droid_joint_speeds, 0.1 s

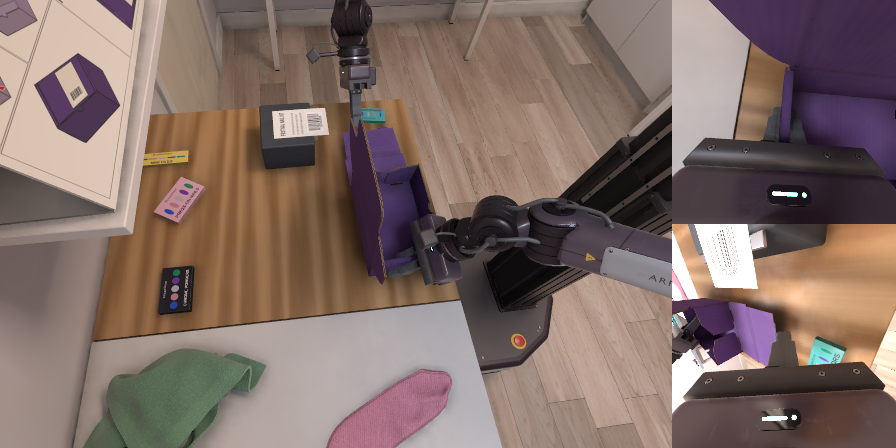R joints 25 31 -27 34 -73 -4 55, 421 -267 35, -1 62 -78, 4 -78 -62, 0. L joints -2 23 -57 83 24 -39 45, 403 87 24, 58 -5 -82, 3 -100 8, 9. Torso joints 931. Base. Camera 569 315 668, -9 -46 -88, -99 13 4

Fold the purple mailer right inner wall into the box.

[0.90, -0.45, -0.67, -1.80, 0.03, 0.53, -0.75, 1.00, 0.00, 0.00, 0.00, 0.00, 0.00, 0.00, 0.00, 1.00, 0.001, 0.000, 0.000, 0.00]
